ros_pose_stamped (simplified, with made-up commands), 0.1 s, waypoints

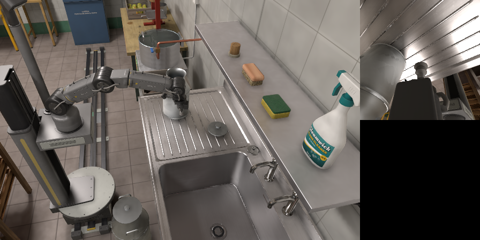R 686 -179 1049, 13 8 -99, -40 -91 -13, 40. Camera 429 -1205 1992, 17 71 -68, 98 -22 2
pose: {position: {x: 0.6860, y: -0.1789, z: 1.0493}, orientation: {x: -0.975, y: 0.209, z: -0.056, w: 0.053}}
gripper: {position: 0.0400}

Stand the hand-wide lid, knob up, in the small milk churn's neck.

pose: {position: {x: 0.7199, y: -0.1961, z: 1.0396}, orientation: {x: -0.986, y: 0.136, z: -0.087, w: 0.036}}
